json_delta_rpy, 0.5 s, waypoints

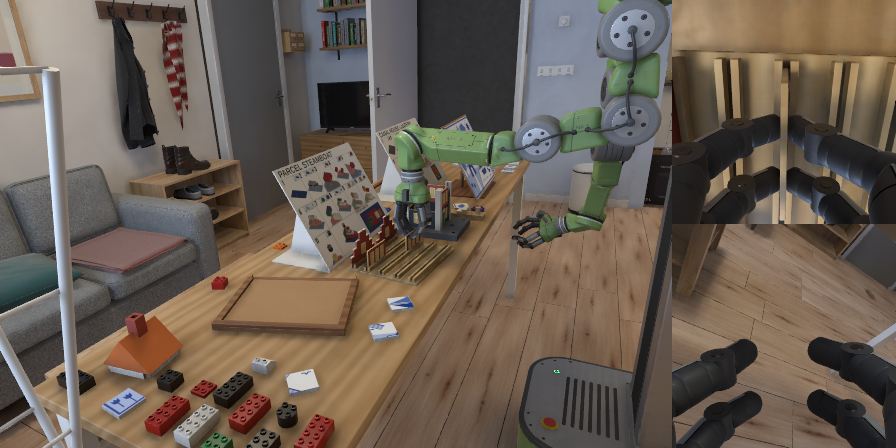R 322 -363 636, 88 -22 -42, 5 -84 55, 29, tips 18 -23 147, 18 22 147, -18 22 147, -18 -22 147. L 535 182 818, 0 0 -100, -99 10 0, 0, tips 18 7 146, 18 -8 146, -18 -7 146, -18 7 146. Base. Camera 130 1302 1278, 47 -81 -34, -87 -48 -7

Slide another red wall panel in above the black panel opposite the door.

{"right": {"position": {"x": 0.0, "y": 0.2, "z": 0.2}, "grip": 0.24, "thumb": {"thumb_x": 0.0, "thumb_y": 0.1, "thumb_z": 0.0}, "index": {"index_x": 0.0, "index_y": 0.3, "index_z": 0.1}, "middle": {"middle_x": 0.0, "middle_y": 0.3, "middle_z": 0.1}, "ring": {"ring_x": 0.0, "ring_y": -0.3, "ring_z": 0.1}}, "left": {"position": {"x": 0.3, "y": 0.3, "z": 47.1}, "rotation": {"roll": 0.0, "pitch": -0.1, "yaw": -0.4}, "thumb": {"thumb_x": 0.0, "thumb_y": -17.4, "thumb_z": -8.7}, "index": {"index_x": 0.0, "index_y": 22.8, "index_z": -12.5}, "middle": {"middle_x": 0.0, "middle_y": 24.8, "middle_z": -13.2}, "ring": {"ring_x": 0.0, "ring_y": -22.2, "ring_z": -12.1}}}
